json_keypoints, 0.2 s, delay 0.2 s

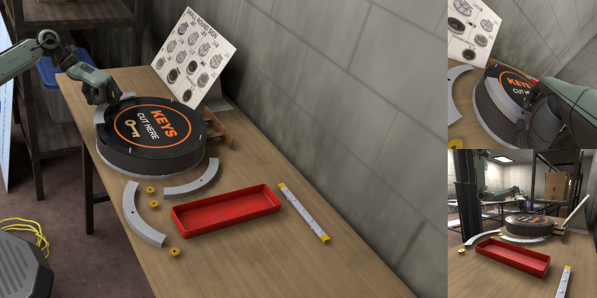R 515 -67 97, 17 -24 -96, 57 -76 29, 14, tips 22 32 129, 23 78 131, 8 52 77, -13 50 69. Base. Camera -54 -1223 908, 57 57 -59, 78 -61 16
{"arm": {"points": [494.3, -38.2, 211.9, 505.2, -53.9, 92.2, 524.7, -79.8, 102.2], "thumb": [22.1, 32.2, 129.4], "index": [23.2, 77.9, 130.8], "middle": [8.2, 52.5, 77.5], "ring": [-13.3, 49.7, 69.5]}, "base": [0.0, 0.0, 0.000]}

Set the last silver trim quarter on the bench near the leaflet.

{"arm": {"points": [494.2, -38.3, 215.3, 509.1, -59.4, 97.7, 520.5, -74.7, 103.6], "thumb": [23.1, 43.0, 124.5], "index": [25.1, 66.3, 125.5], "middle": [8.2, 53.4, 75.9], "ring": [-14.3, 51.4, 66.9]}, "base": [-0.1, 0.0, 0.000]}
